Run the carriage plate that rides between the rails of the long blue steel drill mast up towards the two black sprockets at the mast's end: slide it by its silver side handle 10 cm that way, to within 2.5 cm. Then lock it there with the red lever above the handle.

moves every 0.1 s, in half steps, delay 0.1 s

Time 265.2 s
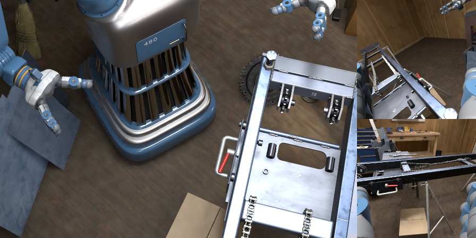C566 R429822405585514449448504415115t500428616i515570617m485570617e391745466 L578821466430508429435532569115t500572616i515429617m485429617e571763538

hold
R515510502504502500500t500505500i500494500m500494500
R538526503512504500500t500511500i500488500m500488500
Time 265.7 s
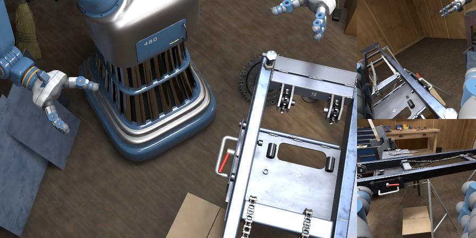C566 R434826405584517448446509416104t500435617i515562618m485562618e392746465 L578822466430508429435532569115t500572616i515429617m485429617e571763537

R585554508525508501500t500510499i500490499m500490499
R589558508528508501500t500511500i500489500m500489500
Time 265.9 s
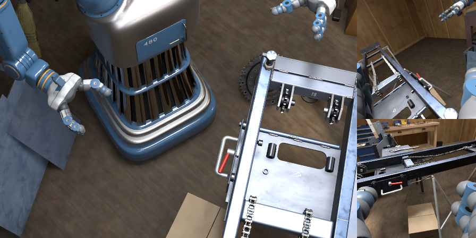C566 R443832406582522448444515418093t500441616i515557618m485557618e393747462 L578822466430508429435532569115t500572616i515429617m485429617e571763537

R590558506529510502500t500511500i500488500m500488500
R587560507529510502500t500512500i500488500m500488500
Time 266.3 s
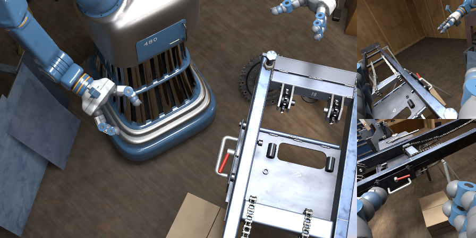C566 R463845407579534449439532428067t500454616i515544618m485544618e397753451 L578822466430508429435532569115t500572616i515429617m485429617e571763538

R588558505534510502500t500512500i500489500m500489500
R588560505534510502500t500504499i500497499m500497499
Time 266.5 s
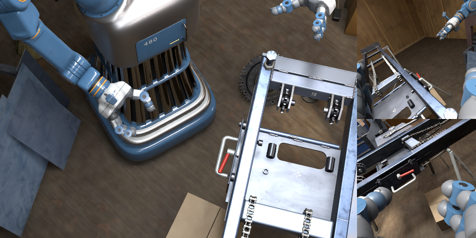C566 R472852408577541450436540434055t500460616i515538618m485538618e401757445 L578822466430508429435532569115t500572616i515429617m485429617e571763538

R586558506535512500500t500512496i500490497m500490497
R580556504537512502500t500503500i500498500m500498500e559538459
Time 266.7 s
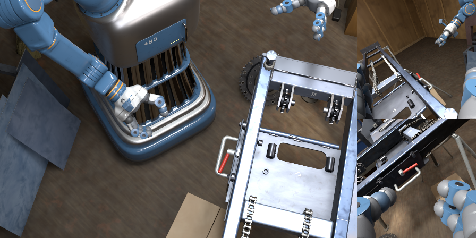C566 R482858409575547453434548442048t500464616i515534617m485534617e408761439 L578822466430508429435532569115t500572616i515429617m485429617e571763538

R575554504537512502500t500509498i500493499m500493499e554536465
R571550504535512500500t500499501i500500501m500500501e560532471
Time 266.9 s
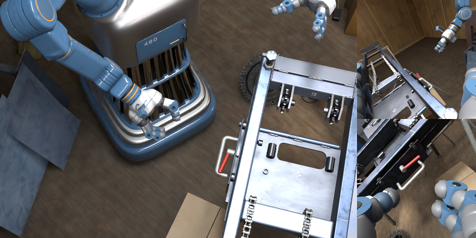C566 R491864409573554457431555453040t500468615i515531617m485531617e414765434 L578822466430508429435532569115t500572616i515429617m485429617e571763538

R566548503535510500500t500505499i500496499m500496499e569522479
R562544503536510503500t500497501i500502501m500502501e573516489
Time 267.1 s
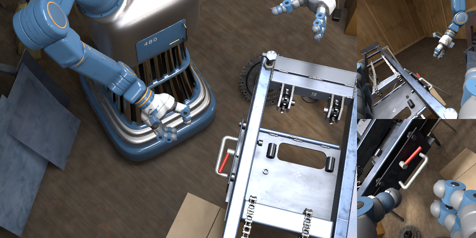C566 R499870409571559462429561464037t500470615i515530617m485530617e421769431 L578822466430508429435532569115t500572616i515429617m485429617e571763538

R556542501536512503500e566516492
R551538501535512500500i500502501m500502501e558518494
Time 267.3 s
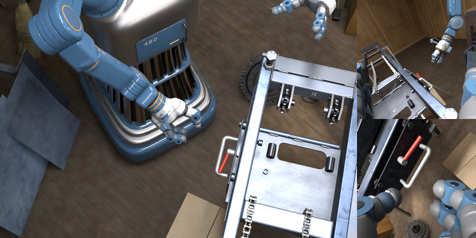C566 R506875410569565467427564475037t500470615i515529617m485529617e429771429 L578822466430508429435532569115t500572616i515429617m485429617e571763538

R545536500535512500500e546522493
R540534499537510502500e533526492
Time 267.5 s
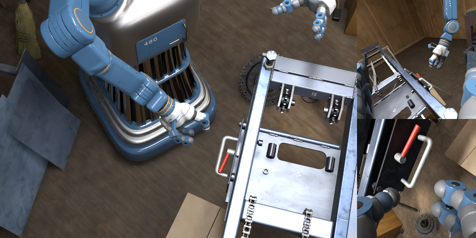C566 R511879410567569473427567487040t500468615i515531617m485531617e435773428 L578822466430508429435532569115t500572616i515429617m485429617e571763538

R534530498535510500500e517532487
R529526499534510502500e501538484
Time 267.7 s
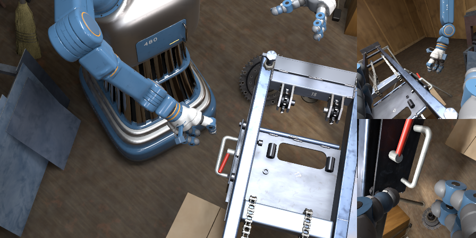C566 R515883410566573481426567499040t500468616i515531617m485531617e439776427 L578822466430508429435532569115t500572616i515429617m485429617e571763538

R522522499529510502500e493538484
R515516498523508500500e490534486
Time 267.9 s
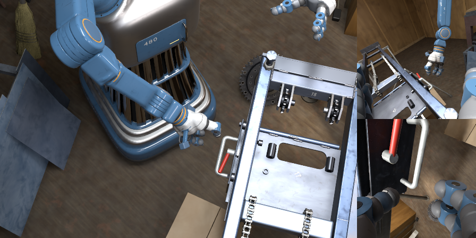C566 R518886409565575487425566510040t500468616i515531617m485531617e440780426 L578822466430508429435532569115t500572616i515429617m485429617e571763537

R510508499516506501500
R503502499507502500500
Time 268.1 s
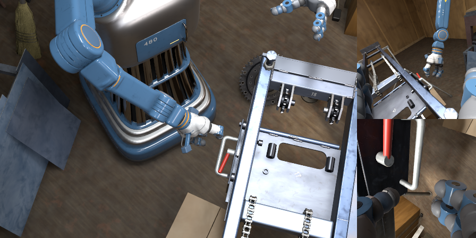C566 R520887409564576492426564518040t500468616i515531617m485531617e439784424 L578822466430508429435532569115t500572616i515429617m485429617e571763537

hold
hold
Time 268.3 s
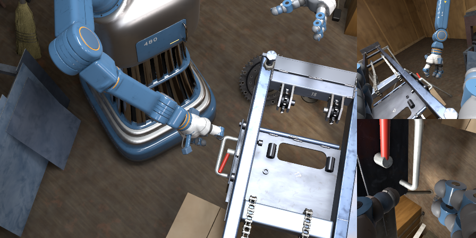C566 R520887409564576493426564519040t500468616i515531617m485531617e438786424 L578822466430508429435532569115t500572616i515429617m485429617e571763537

R499500502
hold
R499500502
R501500503
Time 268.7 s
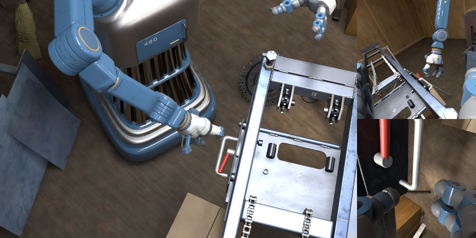C566 R520888409564576493426564519040t500468616i515531617m485531617e437786424 L578822466430508429435532569115t500572616i515429617m485429617e571763537

R501500503
hold
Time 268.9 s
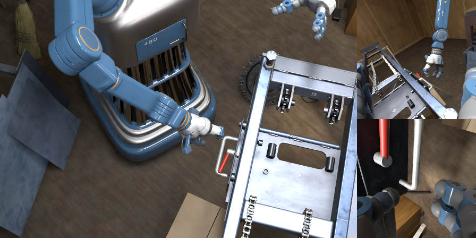C566 R520888409564576493426564519040t500468616i515531617m485531617e438786424 L578822466430508429435532569115t500572616i515429617m485429617e571763537

hold
R519520500t500503500i500497500m500497500
R538540500t500504500i500495500m500495500
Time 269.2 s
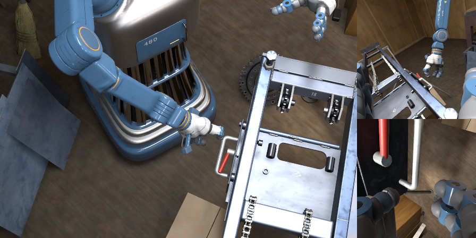C566 R520888409564576493426564519040t500468616i515531617m485531617e438786424 L578822466430508429435532569115t500572616i515429617m485429617e571763537

R542546500t500504500i500495500m500495500
R533538497t500504500i500495500m500495500
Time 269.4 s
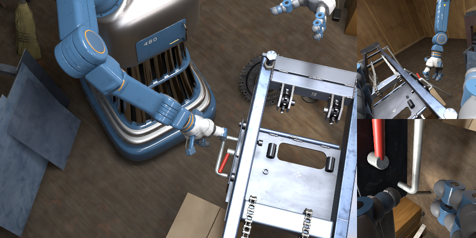C566 R524892410564576493426564519037t500470616i515529617m485529617e442790423 L578822466430508429435532569115t500572616i515429617m485429617e571763537

R523526498t500504500i500495500m500495500
R514516500t500504500i500495500m500495500 L499498502
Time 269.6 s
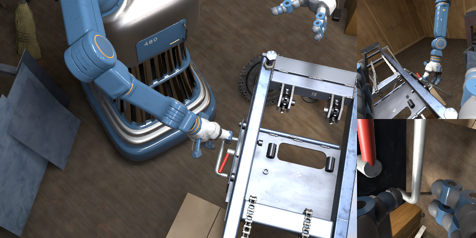C566 R528897409564576493426564519032t500472616i515526618m485526618e446794423 L578822466430508429435532569115t500572616i515429617m485429617e571763538

R507508500t500504501i500494500m500494500
Rt500504501i500494500m500494500
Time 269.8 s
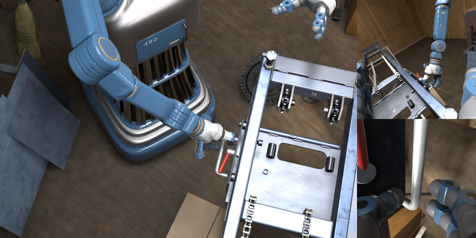C566 R530899409564576493426564519027t500474616i515524618m485524618e448796423 L578821466430508429435532569115t500572616i515429617m485429617e571763538

Rt500505500i500494500m500494500
Rt500506500i500494500m500494500
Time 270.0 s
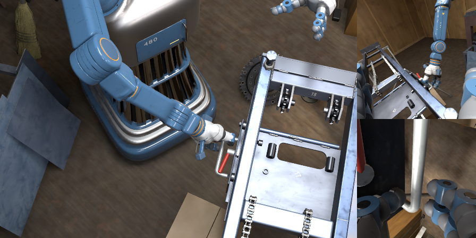C566 R530899409564576493426564519022t500476616i515521618m485521618e448797423 L578821466430508429435532569115t500572616i515429617m485429617e571763538

Rt500506500i500494500m500494500
Rt500506500i500492502m500492502
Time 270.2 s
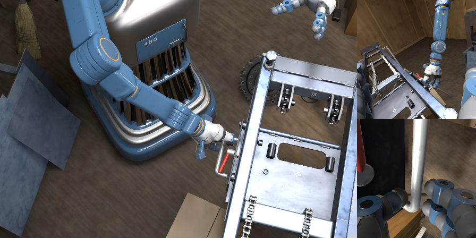C566 R530899409564576493426564519016t500479616i515518618m485518618e448797423 L578821466430508429435532569115t500572616i515429617m485429617e571763538

Rt500506500i500492502m500492502
R501500503t500500499i500492500m500492500
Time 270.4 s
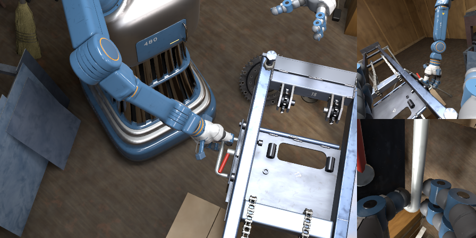C566 R530899409564576493426564519011t500482617i515515619m485515619e448797423 L578821466430508429435532569115t500572616i515429617m485429617e571763538

R502500513i500493498m500493498e517490506
R506500525t500510494i500491495m500491495e532480513
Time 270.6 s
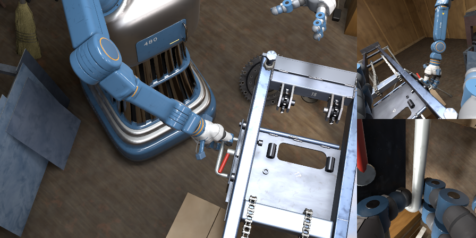C566 R530899409564576492426564519007t500483617i515512621m485512621e448796423 L578821466430508429435532569115t500572616i515429617m485429617e571763538

R511500542t500520488i500486491m500486491
R516498562t500525482i499481486m500482487
